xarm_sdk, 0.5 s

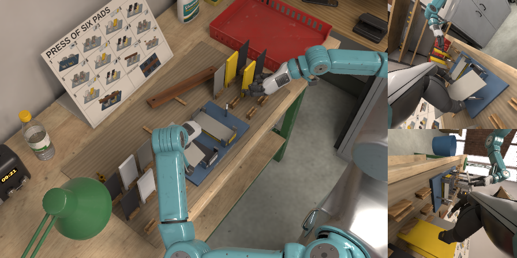R 526 -225 1020, 82 0 -58, 1 100 0, 39, tips 16 10 125, 15 84 126, 6 43 74. L 547 101 1043, 30 0 -95, 0 100 0, 33, tips 15 -13 124, 16 -79 125, 7 -44 67. Base. Camera 114 597 2107, 35 -43 -83, -79 -62 0
right.set_servo_cartesian([526.0, -224.5, 1019.6, 179.8, 54.8, 179.5])
right.set_gripper_position(344)
right.move_thumb(15.7, 9.8, 124.6)
right.move_index(15.3, 84.0, 125.7)
right.move_middle(6.1, 43.4, 74.1)
left.set_servo_cartesian([547.5, 100.5, 1043.0, 180.0, 17.8, 179.8])
left.set_gripper_position(295)
left.move_thumb(15.0, -13.3, 124.5)
left.move_index(15.5, -79.4, 125.2)
left.move_middle(6.5, -43.9, 67.2)
base.move(0.0, 0.0, 0.0)

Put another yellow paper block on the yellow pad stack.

right.set_servo_cartesian([528.6, -252.6, 990.5, 181.5, 75.8, 181.1])
right.set_gripper_position(349)
right.move_thumb(15.7, 9.9, 124.7)
right.move_index(15.4, 83.3, 125.7)
right.move_middle(6.1, 43.4, 74.2)
left.set_servo_cartesian([549.5, 61.0, 1017.9, 180.3, -2.5, 179.9])
left.set_gripper_position(163)
left.move_thumb(15.9, -17.8, 124.1)
left.move_index(15.4, -74.7, 125.2)
left.move_middle(6.5, -43.9, 67.1)
base.move(0.1, -0.2, 0.0)
